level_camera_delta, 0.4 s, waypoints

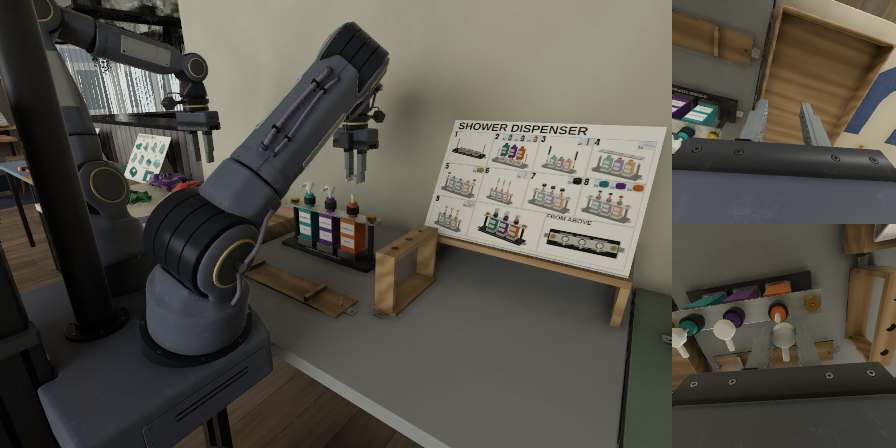R 46 208 913, 0 100 0, 73 -1 -68, 26. L -363 164 987, 0 100 0, -88 0 48, 38. Base. Camera 444, -1 35 94, 100 2 0

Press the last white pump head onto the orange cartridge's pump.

R492498508501493500490 L500500500 B500500500
